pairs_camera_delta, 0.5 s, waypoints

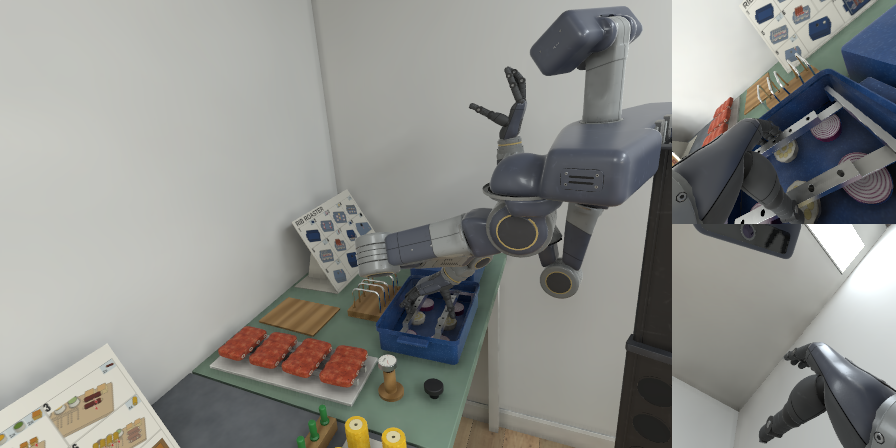R 405 -351 1036, -63 -76 16, 57 -60 -57, 96, tips 15 -12 123, 21 106 124, 4 106 125, -13 107 122, -28 104 102. L 274 248 1148, 6 93 36, 89 11 -43, 96, tips 7 17 120, 21 -101 124, 2 -102 125, -16 -102 121, -34 -118 92. Base. Camera 694, -13 -94 -33

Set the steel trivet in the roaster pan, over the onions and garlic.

R: position x=+0 y=+0 z=+0 rotation rx=+0.0 ry=-0.2 rz=+0.1 thumb thumb_x=+0 thumb_y=+0 thumb_z=+0 index index_x=+0 index_y=+0 index_z=+0 ring ring_x=+0 ring_y=+0 ring_z=+0 | L: position x=+1 y=+8 z=+2 rotation rx=-0.1 ry=+0.0 rz=+0.0 grip=-8 thumb thumb_x=-1 thumb_y=-31 thumb_z=+5 index index_x=+0 index_y=+12 index_z=+2 middle middle_x=+0 middle_y=+12 middle_z=+0 ring ring_x=+1 ring_y=+14 ring_z=+1 | base forward=+0 left=+0 turn_left=+0.0
